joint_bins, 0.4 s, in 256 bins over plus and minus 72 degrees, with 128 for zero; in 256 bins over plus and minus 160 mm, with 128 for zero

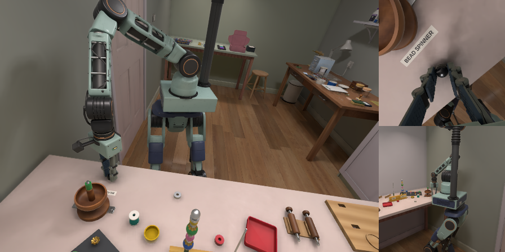R joints 81 58 50 107 -61 48 -131, 377 -325 805, 0 0 -100, -73 -68 0, 25. Torso joints 358. Base. Camera 915 -210 1389, -80 24 -55, 21 97 13

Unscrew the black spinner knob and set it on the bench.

128 128 128 128 128 128 128 75 128 128 128 128
